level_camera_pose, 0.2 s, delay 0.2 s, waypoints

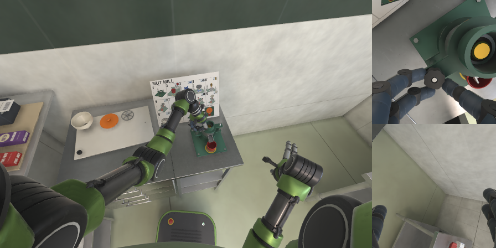R 414 671 260, 42 62 66, 33 -78 52, 126, tips 0 -75 146, 12 74 147, -12 74 147. L 64 788 485, 2 100 0, 90 -2 -43, 13, tips 0 19 144, 12 -18 147, -12 -5 143. Base. Camera 918, 0 84 55, 100 0 0
R604668315542562566533422552126t500500500i500500500m500500500 L516697371502600500590498457013t500500500i500500500m500500500 B500500500

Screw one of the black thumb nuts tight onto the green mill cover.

L516697372502600498556497417000t500481492i500522492m500506497 B500500499
